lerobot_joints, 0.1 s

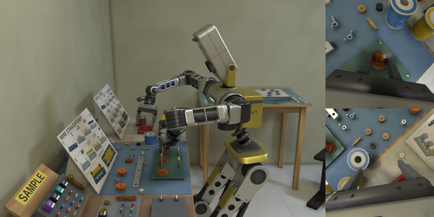R joints 109 80 -116 109 -79 58 -26, 435 -325 97, 27 33 -91, 78 -63 0, 100. L joints 91 14 -114 118 -135 48 65, 352 -88 32, 30 -49 -82, -86 -51 0, 40. Torso joints 364. Base. Camera 555 1540 733, -12 -95 -28, -99 13 -2
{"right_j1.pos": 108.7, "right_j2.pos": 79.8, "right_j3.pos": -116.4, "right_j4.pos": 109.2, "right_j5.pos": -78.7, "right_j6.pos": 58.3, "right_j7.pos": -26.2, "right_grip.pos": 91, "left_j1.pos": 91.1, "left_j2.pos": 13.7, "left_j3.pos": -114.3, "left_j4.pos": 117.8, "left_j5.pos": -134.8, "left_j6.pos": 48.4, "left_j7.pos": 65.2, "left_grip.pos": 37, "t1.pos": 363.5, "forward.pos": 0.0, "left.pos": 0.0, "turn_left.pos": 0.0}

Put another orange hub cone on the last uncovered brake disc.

{"right_j1.pos": 108.7, "right_j2.pos": 79.8, "right_j3.pos": -116.4, "right_j4.pos": 109.2, "right_j5.pos": -78.7, "right_j6.pos": 58.3, "right_j7.pos": -26.2, "right_grip.pos": 91, "left_j1.pos": 91.1, "left_j2.pos": 13.8, "left_j3.pos": -114.2, "left_j4.pos": 117.8, "left_j5.pos": -134.9, "left_j6.pos": 48.4, "left_j7.pos": 65.2, "left_grip.pos": 51, "t1.pos": 363.5, "forward.pos": -0.2, "left.pos": 0.1, "turn_left.pos": 0.0}
